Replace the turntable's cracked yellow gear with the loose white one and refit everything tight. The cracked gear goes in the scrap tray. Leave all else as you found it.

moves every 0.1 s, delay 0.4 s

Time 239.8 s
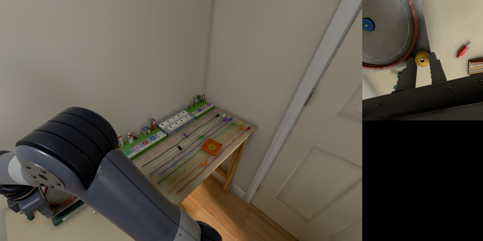C538 R390642311500600499567499426024e461542290

hold
hold
R500499500500500500510
R500499500500500500507
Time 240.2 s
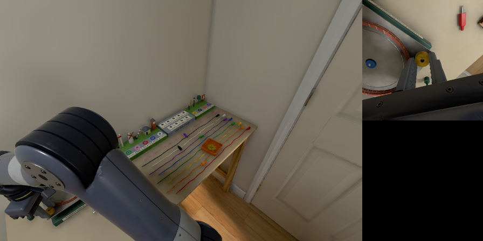C538 R390642311500600500509500400024e461542290

R501499500
hold
R502499501500486501500
R502499501500462501500
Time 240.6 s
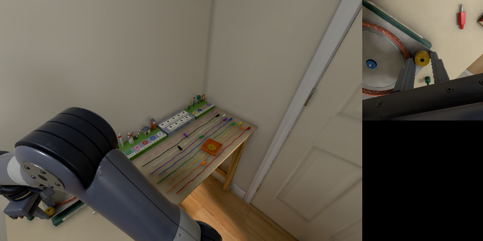C538 R390642311500600500508500400033e461542290

R502498501500446500500
R501498501500442500500
R501499501500441500500
R501499500501441501500
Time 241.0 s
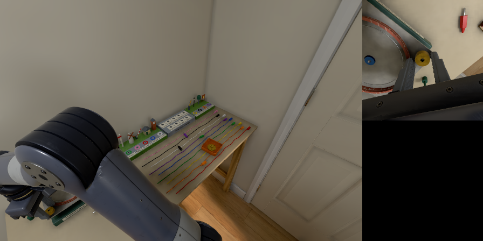C538 R390642311500600500524500403031e461542290

R501499500501441501500
R501499500500442500500
R501499500500441500500
R501499500500442500500
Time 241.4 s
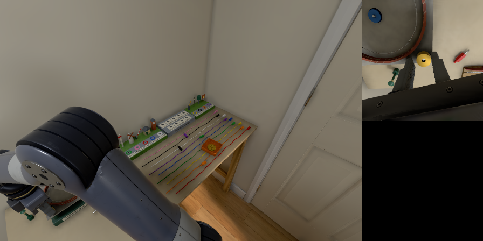C538 R390641311500600500590500457031e462542290

R502499500501442500500
R501500501501441501500
R501499500500441501500
R501499500500441500500
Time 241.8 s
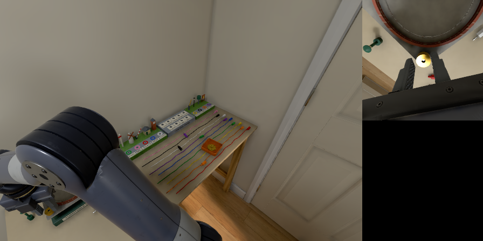C538 R390641311500600500590500543031e462542290

R501499500501441500500
R502500501501442500500
R502500500500441500500
R501499500500441500500
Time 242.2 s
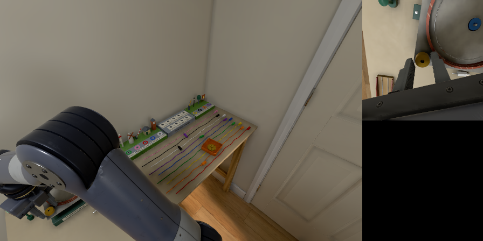C538 R390641311500600500523500597031e462542290

R501499500500441501500
R501500501500442501500
R501500501501442500500
R501500500501441500500
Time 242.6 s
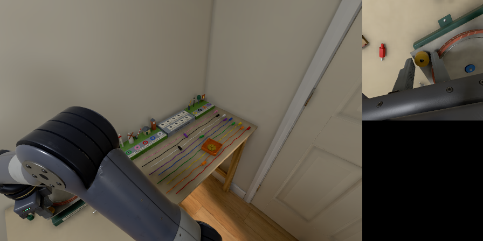C538 R391641311500600500439500579031e462542290

R501500500500455501483
R501500500500479501500
hold
hold
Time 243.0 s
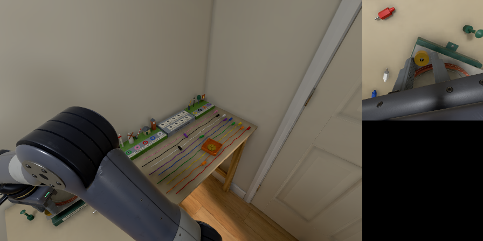C538 R391641311500600500400500502031e462542290

R501499500500513500500
R501499500500537500500
R501499500499553500500
R501499500499558500500
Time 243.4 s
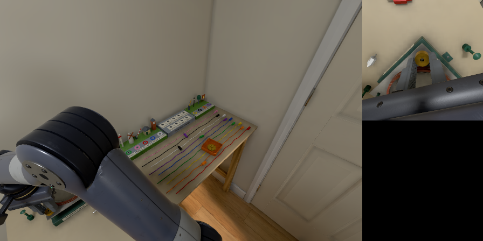C538 R391642311500600500404500472024e462542290

R500499500499559500500
R500499500499558499500
R499499500499559499500
R499499500500559500500
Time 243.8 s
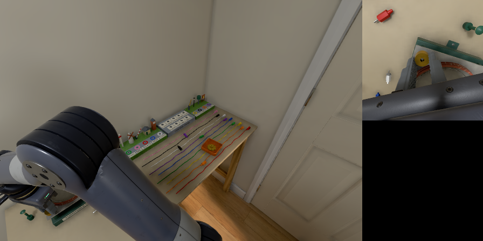C538 R391642311500600500405500530024e462542290

R498499500500559501500
R498499500500559501500
R498499501500558501500
R498499501500558501500
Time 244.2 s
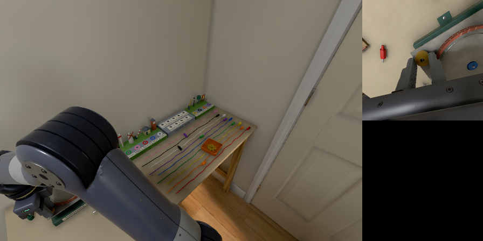C538 R391642311501600500464500593024e461542290

R498499502500559501500
R498498502500558501500
R498498502500558501500
R499498502500559500500
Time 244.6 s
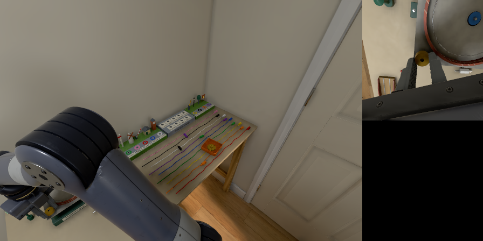C538 R391642311501600500550500587024e461542290

R499498502500559500500
R499498502500558500500
R500498502501559500500
R500498502500559500500
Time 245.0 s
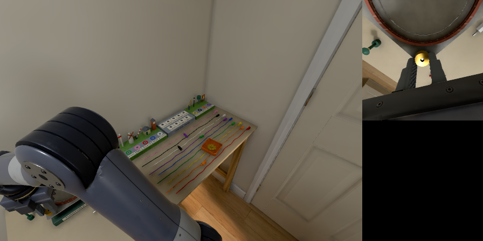C538 R391642311501600499599500516024e461542290

R500498502500559500500
R501498501500558500500
R501498501500545500500
R501498501500522500500
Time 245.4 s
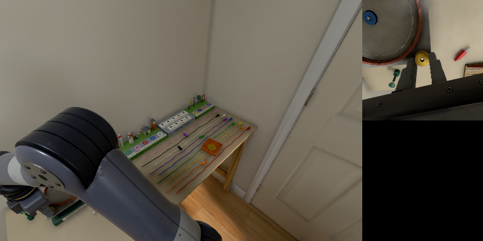C538 R390642311500600500574499433024e461542290

hold
hold
R501498500500500500510
R501498500500500500507
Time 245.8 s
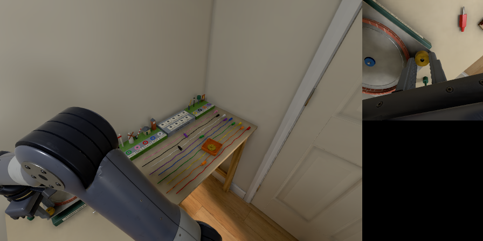C538 R390642311500600500511500401024e462542290

hold
hold
R501500500500495500500
R502499501500475500500
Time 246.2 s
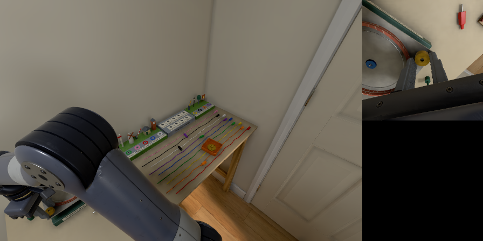C538 R390642311500600500509500400031e461542290

R502499501500454500500
R502498501500443500500
R501498501500442501500
R501499500500442501500
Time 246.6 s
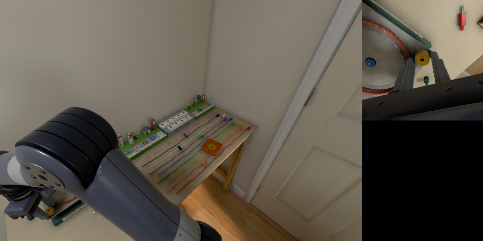C538 R390642311500600500517500401031e461542290

R501500500501442500500
R501500500501441500500
R501499500500441500500
R502499500500441500500
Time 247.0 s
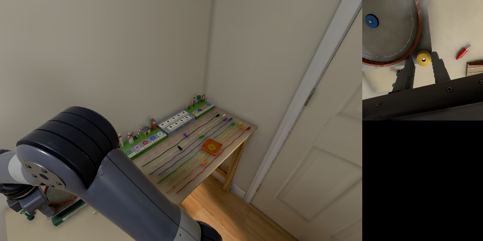C538 R390641311500600499585500447031e462542290

R501499501500442501500
R501499501500442501500
R501499500501441500500
R501499500501442500500
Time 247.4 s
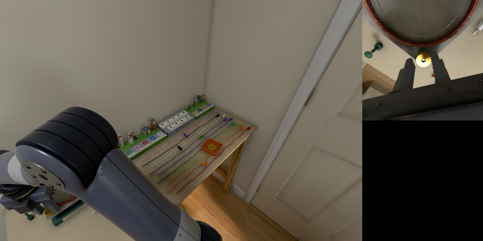C538 R390641311500600500594500533031e462542290

R501499500500441500500
R502500500500442500500
R502500500500442501500
R501499500500442501500
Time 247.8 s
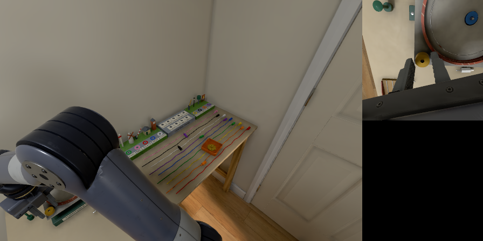C538 R390641311500600500534500594031e462542290

R501499501501441500500
R501500501501441500500
R501500500500441501500
R501500500500442501500
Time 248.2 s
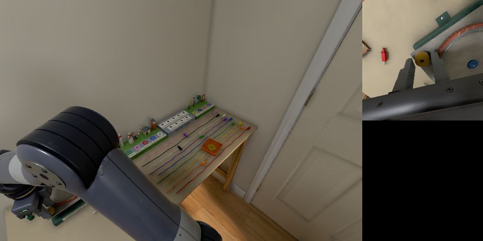C538 R391641311500600499448500585031e462542290

R501500500501445500483
R501500500501466500500
R501499500
hold
